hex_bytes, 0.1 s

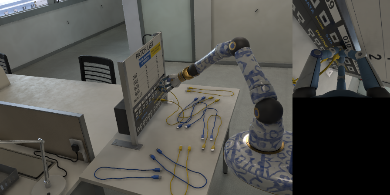R 2 750 1511, -82 50 27, 2 -46 89, 4, tips 0 -14 145, 1 0 138, -12 7 145. Base. Camera 938, -6 47 88, 99 12 0

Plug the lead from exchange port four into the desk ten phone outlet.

7F87F87EE800800800FBC8007D880E81A80D80E7CD81B80E800800800
